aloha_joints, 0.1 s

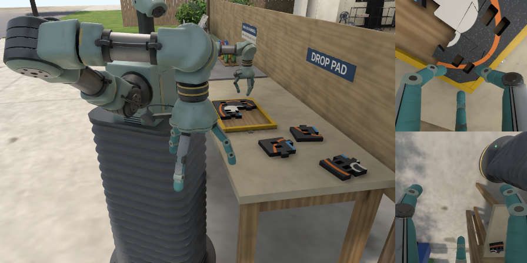R joints -8 124 17 109 -88 103 84, 364 -416 1158, 0 0 -100, 0 100 0, 142, tips 0 -82 147, 71 41 147, -71 41 147. L joints 94 106 -94 90 -126 109 131, 231 684 949, 0 0 -100, -100 -4 0, 60, tips 0 38 147, 33 -19 147, -33 -19 147. Torso joints 372. Base. Camera 568 -899 1498, -33 83 -45, 93 37 -2
[1.647, 1.848, -1.648, 1.564, -2.200, 1.896, 2.289, 0.42, 0.000, 0.038, 0.147, 0.033, -0.019, 0.147, -0.033, -0.019, 0.147, -0.147, 2.165, 0.301, 1.905, -1.536, 1.792, 1.458, 1.00, 0.000, -0.082, 0.147, 0.071, 0.041, 0.147, -0.071, 0.041, 0.147, 0.372, 0.000, 0.000, 0.000]

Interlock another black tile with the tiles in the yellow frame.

[1.646, 1.847, -1.645, 1.570, -2.203, 1.899, 2.295, 0.43, 0.000, 0.038, 0.147, 0.033, -0.019, 0.147, -0.033, -0.019, 0.147, -0.150, 2.163, 0.299, 1.899, -1.537, 1.791, 1.453, 1.00, 0.000, -0.082, 0.147, 0.071, 0.041, 0.147, -0.071, 0.041, 0.147, 0.372, 0.002, -0.004, 0.000]
